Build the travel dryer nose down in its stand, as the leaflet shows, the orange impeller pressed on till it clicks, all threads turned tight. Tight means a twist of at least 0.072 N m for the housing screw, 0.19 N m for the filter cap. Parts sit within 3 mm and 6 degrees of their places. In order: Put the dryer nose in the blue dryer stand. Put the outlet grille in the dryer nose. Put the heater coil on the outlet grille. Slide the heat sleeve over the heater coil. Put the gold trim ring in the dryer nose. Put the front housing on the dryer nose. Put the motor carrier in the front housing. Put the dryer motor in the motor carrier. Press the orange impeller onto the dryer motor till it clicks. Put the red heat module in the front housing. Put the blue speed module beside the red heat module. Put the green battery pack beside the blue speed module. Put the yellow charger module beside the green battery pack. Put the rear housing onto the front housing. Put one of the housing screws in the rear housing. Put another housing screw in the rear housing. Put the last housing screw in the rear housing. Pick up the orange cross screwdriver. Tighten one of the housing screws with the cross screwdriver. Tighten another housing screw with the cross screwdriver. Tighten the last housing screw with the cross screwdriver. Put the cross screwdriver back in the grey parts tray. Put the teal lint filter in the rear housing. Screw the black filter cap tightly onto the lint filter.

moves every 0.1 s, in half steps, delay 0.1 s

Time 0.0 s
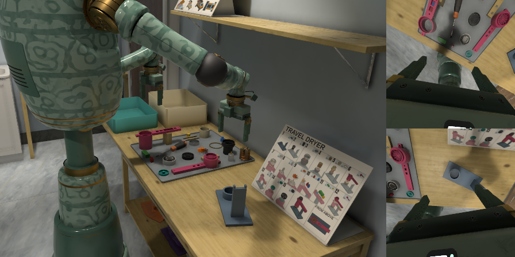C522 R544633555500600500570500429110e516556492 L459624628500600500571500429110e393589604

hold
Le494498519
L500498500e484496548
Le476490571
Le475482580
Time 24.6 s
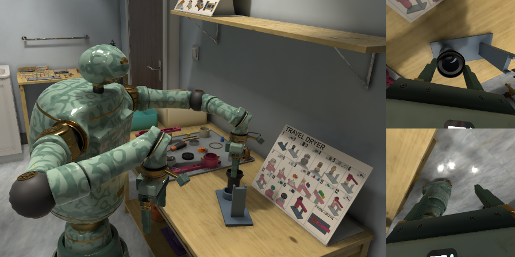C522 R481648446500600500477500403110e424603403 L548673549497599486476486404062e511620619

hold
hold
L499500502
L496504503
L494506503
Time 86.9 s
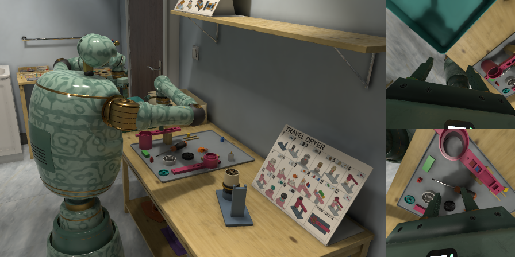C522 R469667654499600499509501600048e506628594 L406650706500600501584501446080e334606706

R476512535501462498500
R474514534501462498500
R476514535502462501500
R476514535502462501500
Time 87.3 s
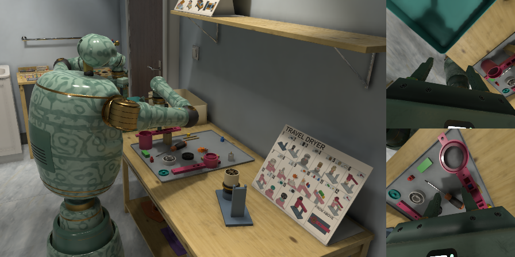C522 R464670661500600500481500598048e499632600 L406650706500600501584501446080e334606706

R476516535500462500500
R475518532501464498500e458530525
R482518524501470498500
R486518517502478501500
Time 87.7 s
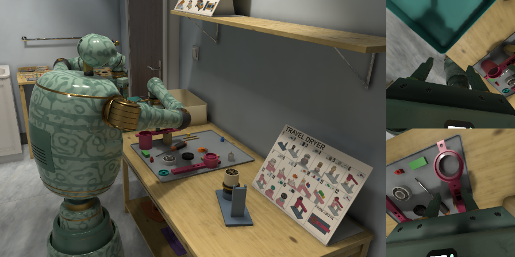C522 R459674668500600499457501590048e491637606 L406650706500600501584501446080e334606706

hold
hold
R500498500501500498500
hold
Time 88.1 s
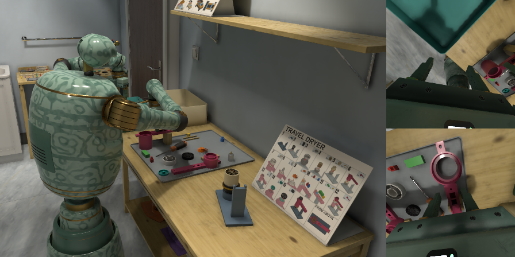C522 R459675669499600500452500588048e489639606 L406650706500600501584501446080e334606706

R498502499
R497514501
R495528502
R496534500
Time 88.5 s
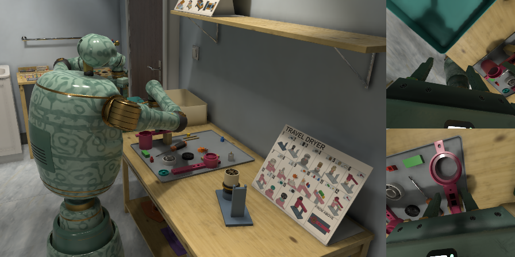C522 R458678669500600500452500588048e488641606 L406650706500600501584501446080e334606706

R500530500
R501518498
hold
hold
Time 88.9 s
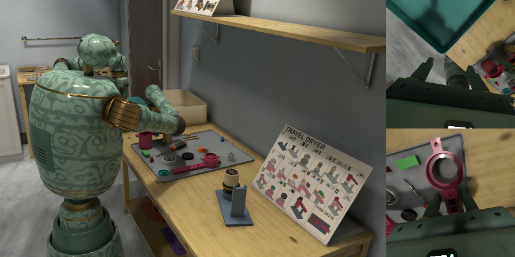C522 R458683669500600500452500588048e487644605 L406650706500600501584501446080e334606706

R500498500501500498474
hold
R500498500500500500500
hold
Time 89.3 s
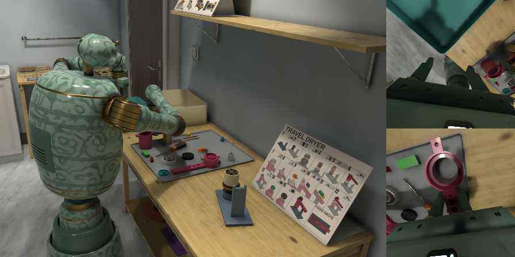C522 R458683669500600500452500588032e487644605 L406650706500600501584501446080e334606706

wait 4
R499498497
hold
R498496499
hold
R498498499
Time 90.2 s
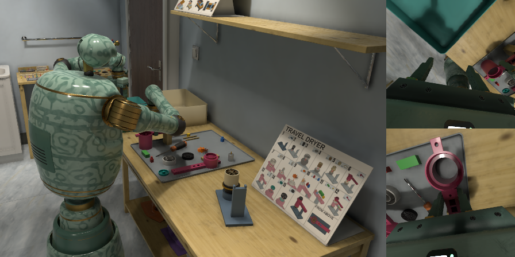C522 R458682669500600500452500588032e487644605 L406650706500600501584501446080e334606706

R499498497
R501490498
R502478497500502500500
R513472482500508500500
R527468465500514500500
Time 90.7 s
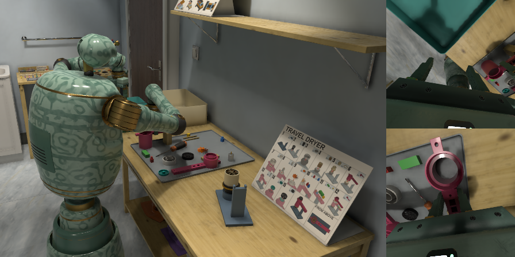C522 R458680669500600500453500588032e490641605 L406650706500600501584501446080e334606706

R546468439500524500500e563478453
R558466420500534500500e576474435
R566468411500538500500e578468422
R570468408497538501500e575462416
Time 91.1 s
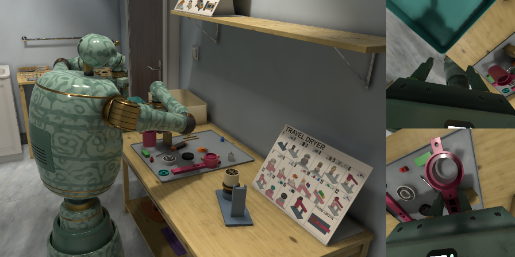C522 R466674658501600501468499595032e500638597 L406650706500600500584500446080e334606706

R568470407497538501500e566462411
R568472407497540501500e558464404
R568472407498540499500e550464399
R568474407498538499500e541466395
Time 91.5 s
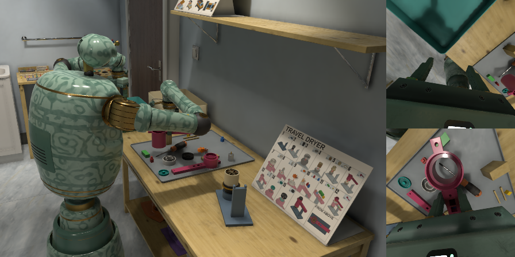C522 R481668639500600501495499600032e514631578 L406650706500600500584500446080e334606706

R571474407498538499500e531468391
R571474407497540501500
R571474407499540502500
R571474407500540500500
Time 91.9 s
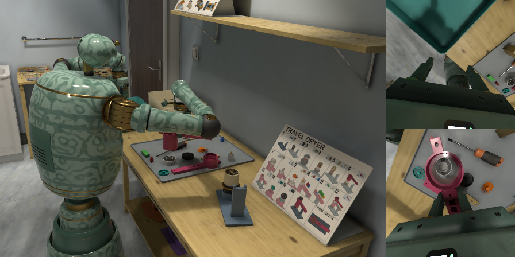C522 R497662618500600500527500596032e522623549 L406650706500600500584500446080e334606706

R569476406498540499500
R568476407498540499500
R570476408498540499500
R571476407498540499500
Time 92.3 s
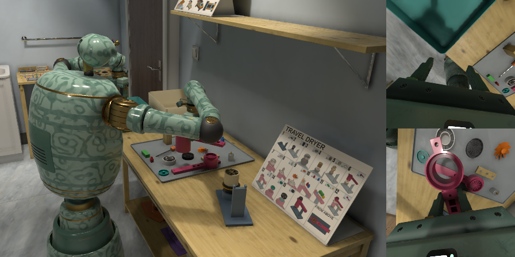C522 R511657599500600500553500585032e519617526 L406650706500600500584500446080e334606706

R569478406498540499500
R569478406500540500500
R571480407500538500500
R571480407498540499500
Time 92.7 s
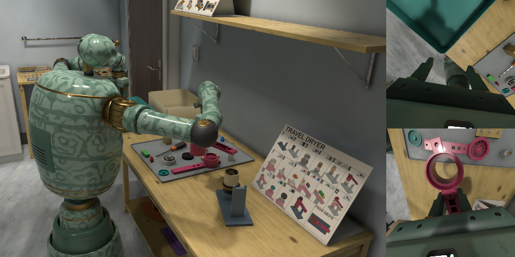C522 R523654582500600500572500569032e514613512 L406650706500600501584500446080e334606706

R570482408498540499500
R571482407498540499500
R569482406498540499500
R568484407498538499500
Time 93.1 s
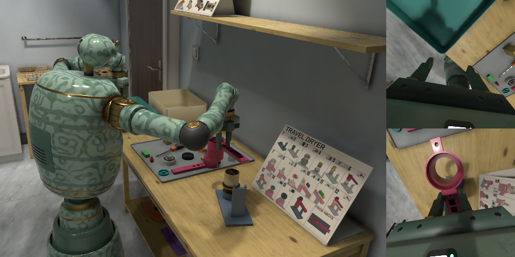C522 R540649561500600500591500542032e505610499 L406650706500600501584501446080e334606706

R570490408500538500500
R565496413498538499500
R551504430499530497500
R536510452499520497500
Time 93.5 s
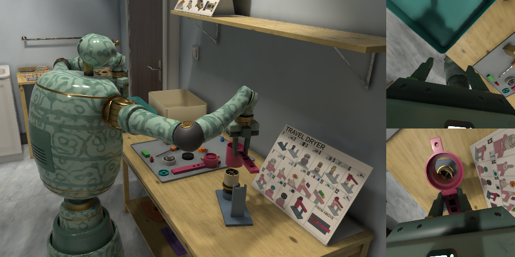C522 R552648544499600500598501519032e502609496 L406650706500600501584501446080e334606706

R518508476498510499500
hold
hold
hold
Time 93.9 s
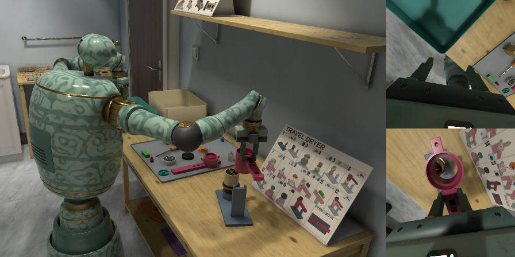C522 R557649537500600499600500510032e501608495 L406650706500600501584501446080e334606706

hold
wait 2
R499500502
hold
hold
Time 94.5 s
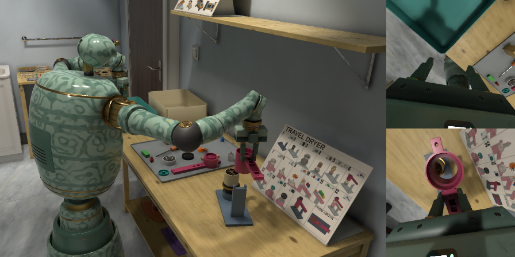C522 R557650538500600499599500510032e501608495 L406650706500600501584501446080e334606706

hold
R480498498
R461500496
R448504494
R448508494
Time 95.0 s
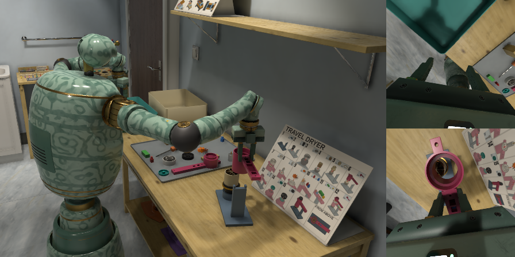C522 R554650538500600499599500510032e499607493 L406650706500600501584501446080e334606706

R465516497
R485522498
R497516501
R500504500
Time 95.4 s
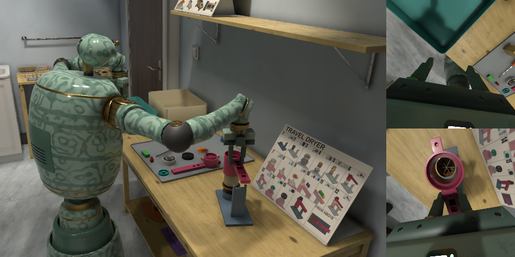C522 R546653537500600499599500510032e494606488 L406650706500600501584501446080e334606706

hold
hold
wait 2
R498502499
R497504501498500499500
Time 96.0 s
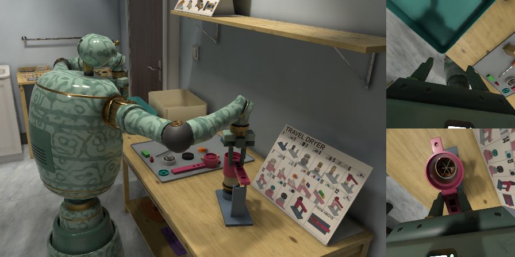C522 R546654537500600499599500510032e494606488 L406650706500600501584501446080e334606706

R499506502
R500508500
R498510499
R498510499
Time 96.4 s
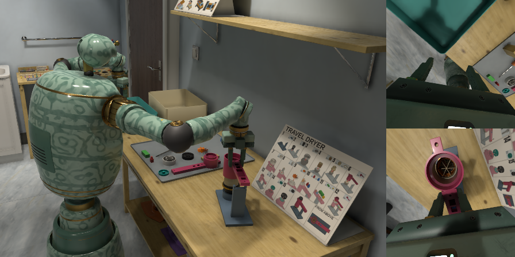C522 R546656537500600498599500510032e494606489 L406650706500600501584501446080e334606706

R500510500e497508496
R500510500
R500510500
R498510499
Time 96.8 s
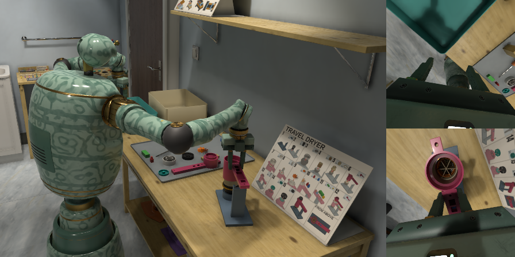C522 R546658537500600498599500510032e494607488 L406650706500600501584501446080e334606706

R498510499
R498510499
R498510499
R500510500
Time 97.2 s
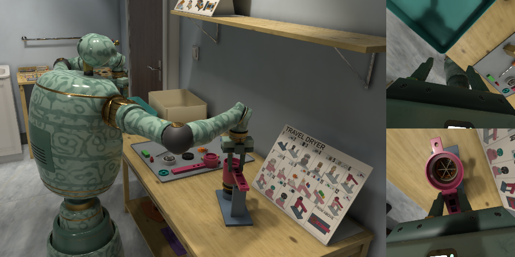C522 R546661537500600498599500510032e494607488 L406650706500600501584501446080e334606706

R500510500
R500510500
R498510499
R498510499
